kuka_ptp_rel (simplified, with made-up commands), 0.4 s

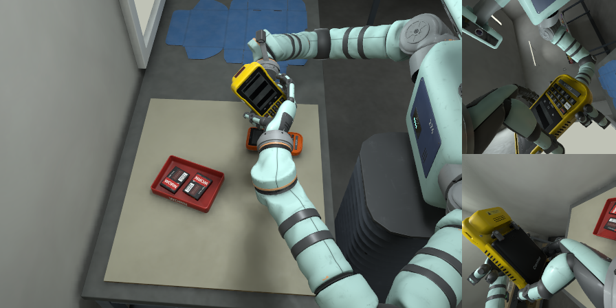R joints 53 41 -25 109 132 -59 96, 432 4 325, -54 80 25, 65 59 -48, 68, tips 13 1 104, 17 81 106, 3 82 105. L joints 84 72 -64 116 10 30 15, 455 18 370, 54 -81 -23, 67 58 -47, 81, tips 12 10 103, 18 -89 104, 3 -90 105. Torso joints 241. Base. Camera 465 593 981, 7 -58 -81, -100 -7 -3

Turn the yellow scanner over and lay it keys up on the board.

R: PTP_REL {A1 -0.02, A2 -0.03, A3 0.03, A4 -0.14, A5 0.12, A6 -0.10, A7 -0.10}
R: GRIP(52.6)
L: PTP_REL {A1 0.17, A2 -0.62, A3 -0.21, A4 -0.50, A5 -0.15, A6 -0.13, A7 0.05}
